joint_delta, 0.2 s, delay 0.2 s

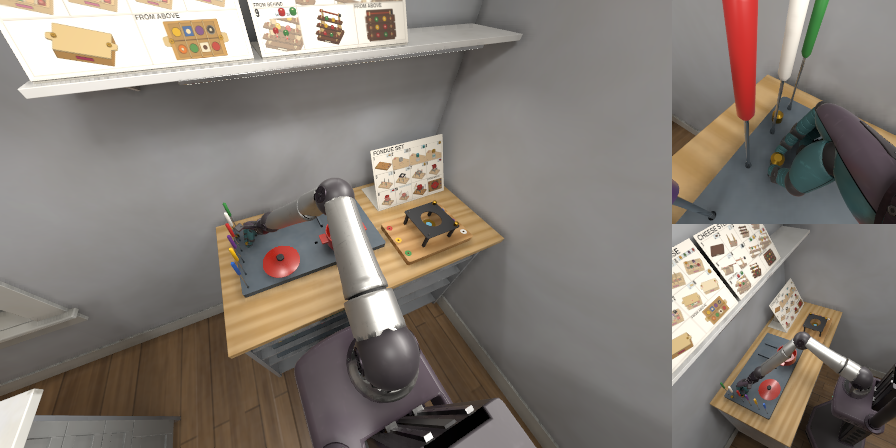R joints 7 76 35 70 -39 4 29, 701 249 41, -6 43 -90, 98 18 2, 8, tips 16 26 124, 16 53 125, 6 44 66, -10 40 59, -21 39 53. Torso joints 810. Base. Camera 15 124 832, 60 -26 -76, -39 -92 0

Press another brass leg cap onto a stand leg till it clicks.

R521479517517499515493492t501510498i502489496m500501496r499501498l500502498 B500500500
